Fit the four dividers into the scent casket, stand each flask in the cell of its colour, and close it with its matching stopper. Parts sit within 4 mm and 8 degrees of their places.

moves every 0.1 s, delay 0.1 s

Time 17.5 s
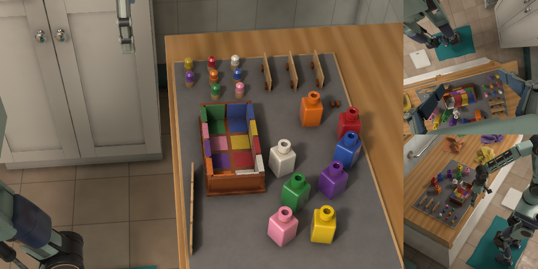C549 R462696489499600500492500600138e411586429

hold
B501502500
B504506500
B507513500
B511519500
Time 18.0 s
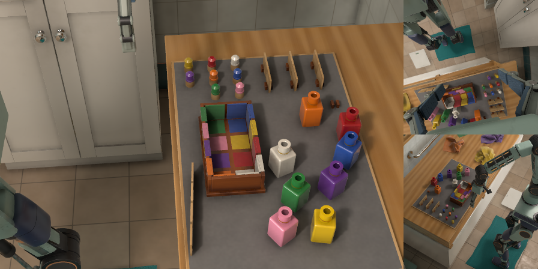C549 R463696490499600500492500600138e412586430

B514524500
B516529500
B517532500
B519534500
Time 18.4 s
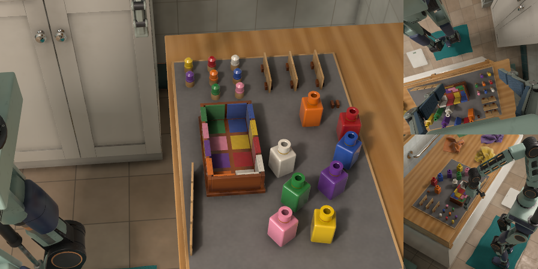C549 R468696502499600500492500600138e417586441

B519534500
B519534500
B518531500
B516528499
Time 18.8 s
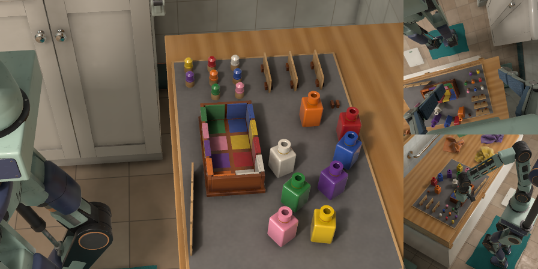C549 R475696518499600500492500600138e424586456

B513524499
B511520500
B508514500
B504507500
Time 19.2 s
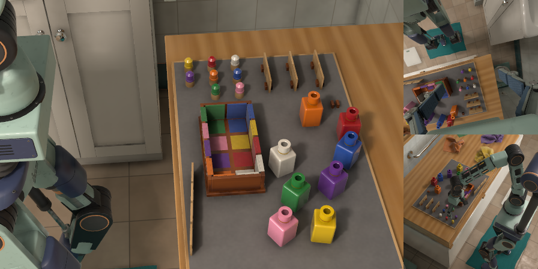C549 R480696529499600500492500600138e429586468

hold
hold
hold
hold
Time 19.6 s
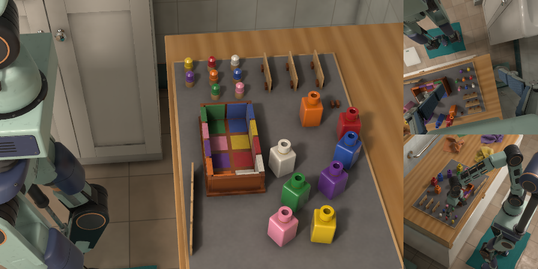C549 R481696529499600500492500600138e430586470

R501503491500504500460
R502507480500509500460
R504512468500513500460
R505515460500517500460
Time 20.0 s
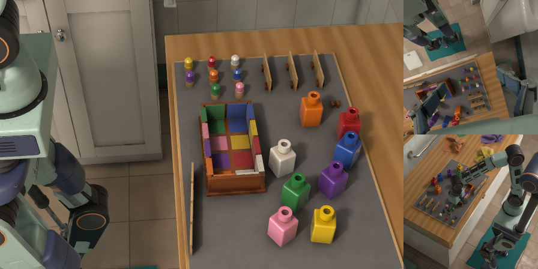C549 R482698523499600500501500600126e428586469

R505516455500519500460
R505516454500519500460
R505516455499519500460
R505516455499519500460
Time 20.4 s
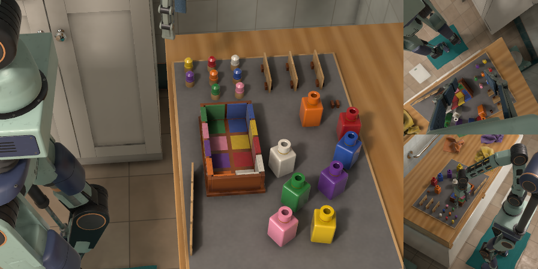C549 R484705504499600500529500596069e424585465

R505516455500519499463
R505516455500519499500
R505516456499519500500
R506516456499519500500
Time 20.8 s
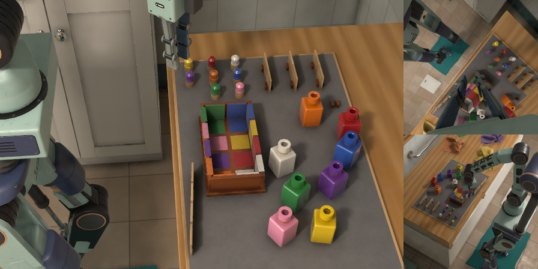C549 R486712484500600501556500583025e423584462

R505516455499519500500
R505516455499519500500
R505517455499519500500
R505516456499518499500
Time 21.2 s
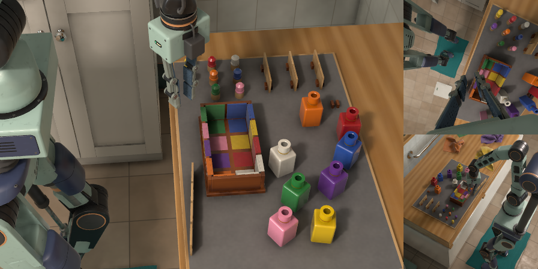C549 R488720465499600501578500563025e428585459

R505516455499519499500
R505516455499519500500
R506516455500519500500
R505517455500519500500
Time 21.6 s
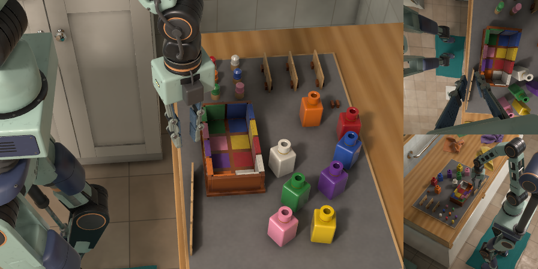C549 R490727445499600501592500538025e435587454

R505519457499518499500
R504521461499518499500
R503522472499515500500
R502523481499512500500e519512486
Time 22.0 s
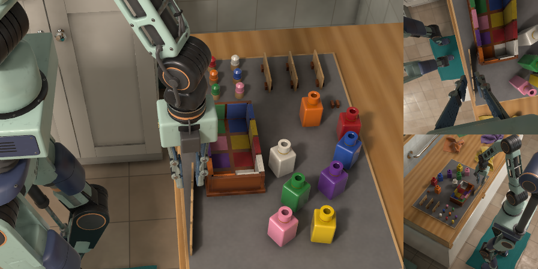C549 R492736427500600501599500511025e444592446

R502518491499509499500
R500511497499505499500
R499505500
hold
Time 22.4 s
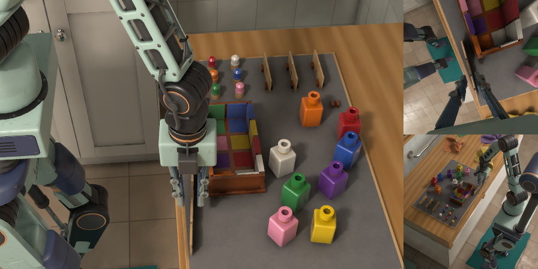C549 R492743423500600500600500500025e451596442

R500500500500500500500
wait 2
R502505502
R503511504
R502513503500501500500
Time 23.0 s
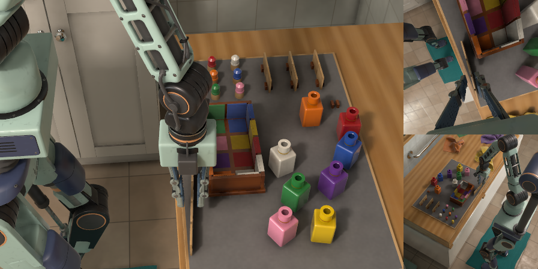C549 R492743424500600500600500500025e452597441

R500513501
R500510500
R500506500
R500502500
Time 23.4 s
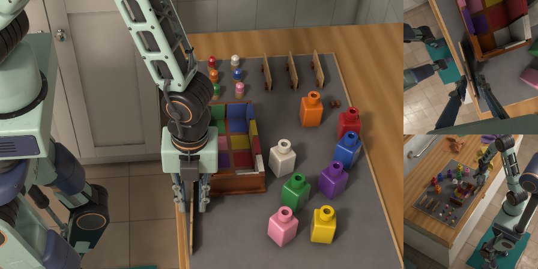C549 R493748424500600500600500499025e456600440

hold
R500500500500500500475
hold
hold
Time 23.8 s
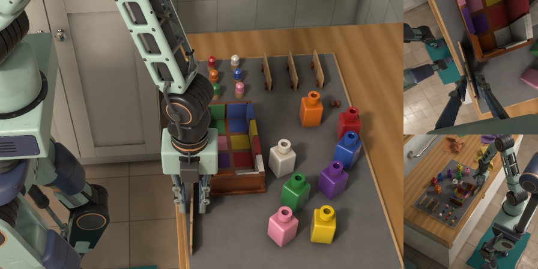C549 R493749424500600500600500499022e457600440

hold
hold
hold
hold
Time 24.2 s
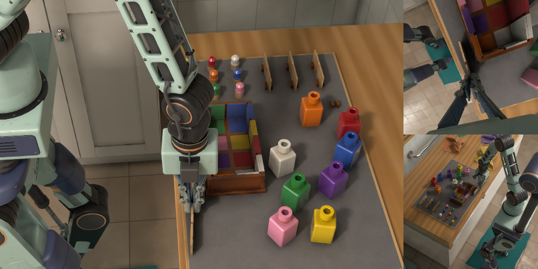C549 R493749424500600500600500499003e457600440

hold
R500490500
R500477501
R502464506
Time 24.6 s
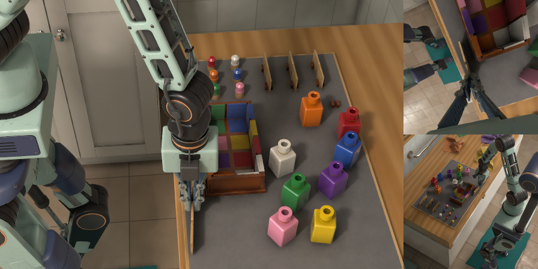C549 R493746424500600500600500499003e456600441

R506458512500498500500
R512462522500497501500
R516472532500498501500
R521484540500497500500
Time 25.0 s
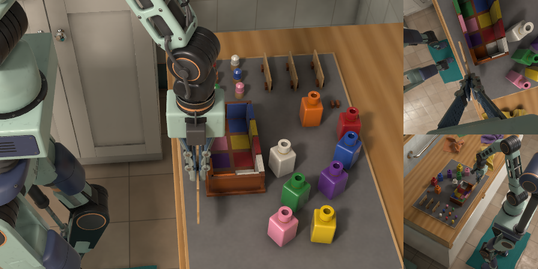C549 R497730432500600500600500502003e445592448

R523494544501497500500
R525501546501497500500
R523506544501497500500
R519510538
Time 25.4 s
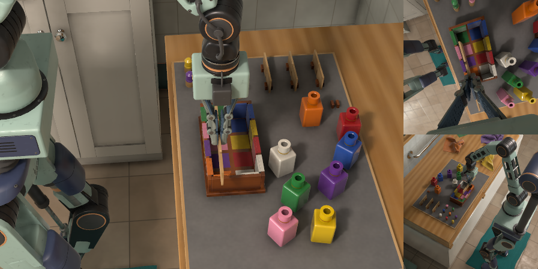C549 R507728451500600500600500506003e447592455

R515512528500498499500
R509512516
R503510506
R500506500
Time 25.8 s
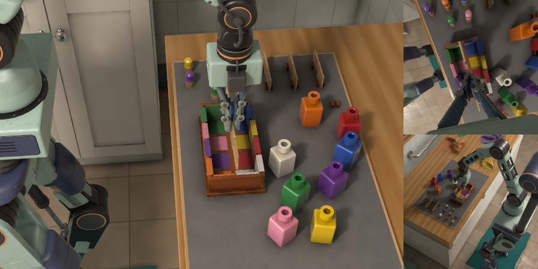C549 R512732461500600499600500509003e454596460

R500502499
hold
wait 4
R500501500
R500502500498500500500
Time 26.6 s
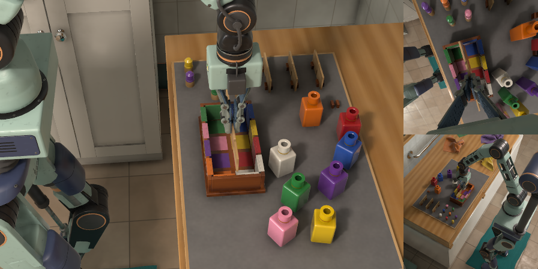C549 R512734461500600500600500509003e455597460

R500503500497500500500
R500503501497500500500
R499503501498500500500e502501501
R499503500498500500500
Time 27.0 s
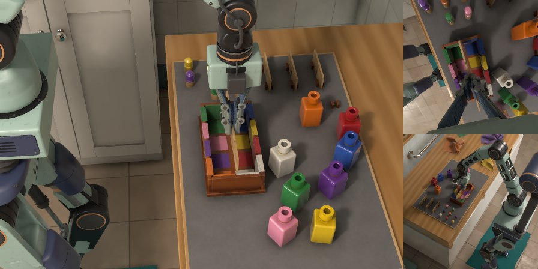C549 R512735461500600496600500509003e456597462

R500503500
R500503502499500500500
R500502502
R500502502
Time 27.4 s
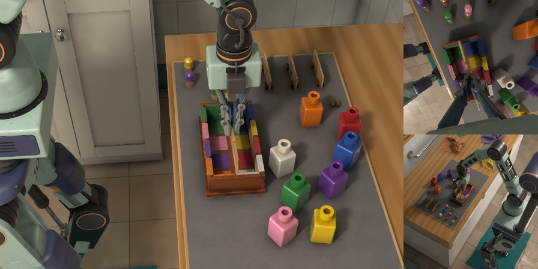C549 R512736462500600494600500509003e457598463

R500502501502500500500
R500503500504500500500
R500503499504500500500
R500503499503500500500
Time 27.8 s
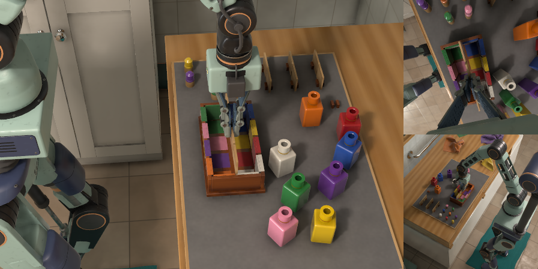C549 R512738462500600498600500509003e457598461

R500503499
R500503499
R500502499
hold
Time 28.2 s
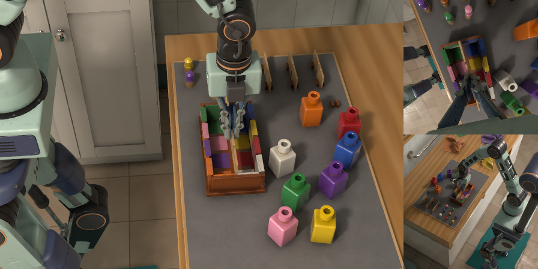C549 R512739461500600500600500509003e458599459

hold
hold
R500507500
R500514500
R501516500
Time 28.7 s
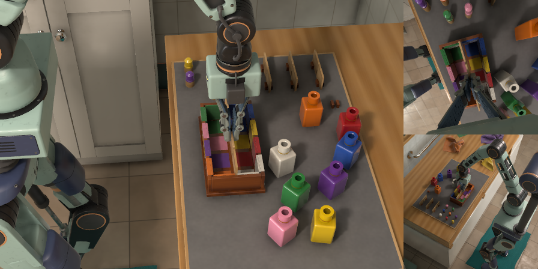C549 R512741461500600500600500509003e459599459

R500515500
R500512500
R500508500
hold
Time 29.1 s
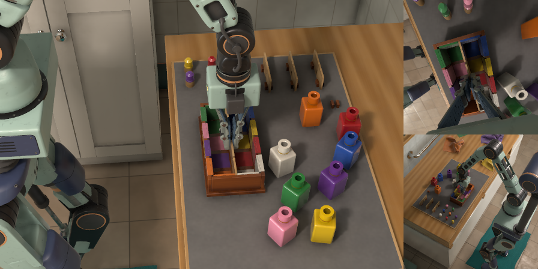C549 R512747461500600500600500509003e464603460

hold
R500502500501500500510
R500502500501500500508
hold
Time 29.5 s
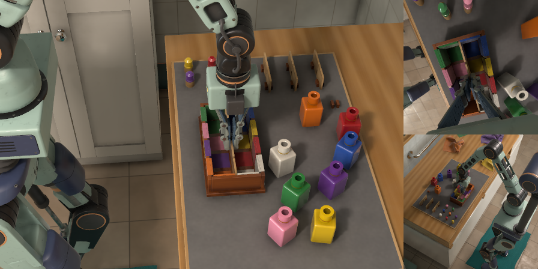C549 R512747461500600500600500508003e464603459

hold
hold
hold
hold
hold
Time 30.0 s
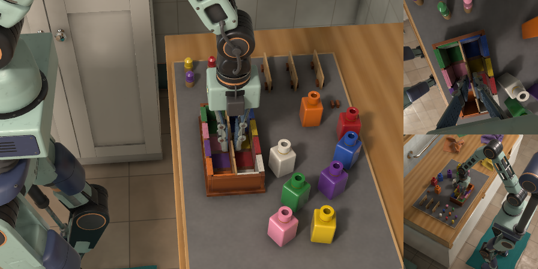C549 R512748461500600500600500508014e464603459

R500493500
R500483500
R500473502
R501466504
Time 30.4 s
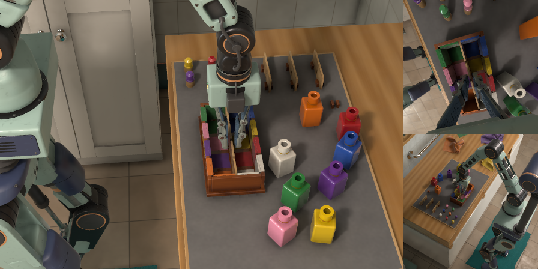C549 R512744461500600500600500508014e462601459

R504468509500500500510
R507479514
R511491523
R516501533500499501500
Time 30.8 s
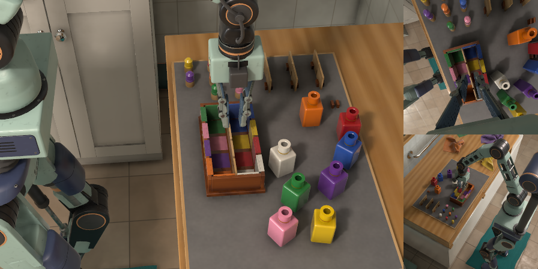C549 R514731465501600500600499508024e454596461

R520505541
R522506547500499500500
R522506548
R523506548500499499500
